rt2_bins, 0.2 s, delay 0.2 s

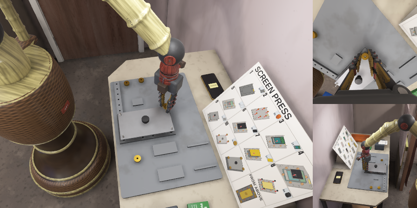R 648 60 62, 0 0 -100, 94 -35 0, 23. Base. Camera 716 -440 779, -12 56 -82, 97 24 2

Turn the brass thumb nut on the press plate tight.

0 128 128 128 128 129 67 180 128 128 128
